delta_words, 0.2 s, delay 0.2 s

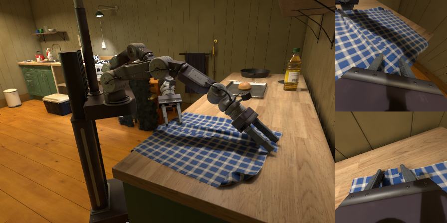R 347 367 613, 64 58 -50, -62 0 -79, 62. L 9 369 833, 12 59 -80, -99 1 -14, 53. Camera 1297, -2 35 94, 100 5 0

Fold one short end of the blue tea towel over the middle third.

R left 8 down 1 near 10 tipaway 0 open 17 L left 11 down 2 near 1 tipaway 0 open 14
